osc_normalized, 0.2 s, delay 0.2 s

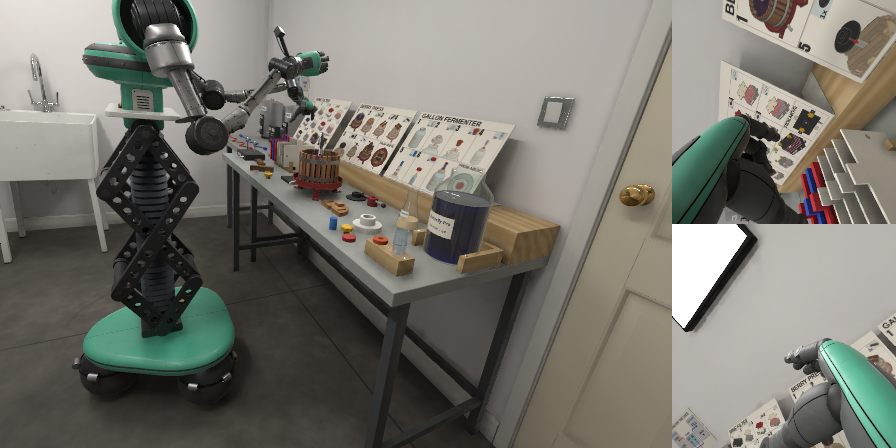R 509 -42 1283, 33 94 2, 90 -32 29, 96, tips 15 -12 123, 21 106 124, 4 106 125, -13 107 122, -28 104 102. L 659 312 1043, 3 61 -79, -99 -11 -12, 72, tips 15 12 123, 15 -105 124, 6 -43 74, -10 -40 67, -21 -39 60. Base. Camera -60 -1313 1184, 48 80 -35, 87 -48 10

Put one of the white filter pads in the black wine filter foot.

[0.000, 0.000, 0.000, 0.000, 0.000, 0.000, -1.00, 0.000, 0.000, 0.000, 0.000, 0.000, 0.000, 0.000, 0.000, 0.000, 0.000, 0.000, 0.000, 0.000, 0.000, 0.000, -0.004, -0.003, -0.020, 0.029, 0.024, -0.015, -0.49, 0.000, 0.000, 0.000, 0.000, 0.000, 0.000, 0.000, 0.000, 0.000, 0.000, 0.000, 0.000, 0.000, 0.000, 0.000, 0.000, 0.000, 0.000]
